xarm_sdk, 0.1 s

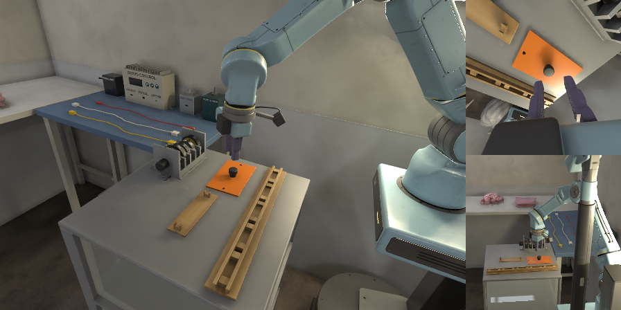R 535 259 74, 2 -1 -100, 76 -65 2, 30. Base. Camera 348 728 356, 33 -81 -49, -91 -41 8
arm.set_servo_cartesian([534.6, 259.4, 73.9, 179.0, -0.4, 49.3])
arm.set_gripper_position(357)
base.move(0.0, 0.0, 0.0)

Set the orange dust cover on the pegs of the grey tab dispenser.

arm.set_servo_cartesian([529.5, 255.1, 58.3, 179.7, 0.0, 47.8])
arm.set_gripper_position(351)
base.move(-0.1, 0.0, 0.0)
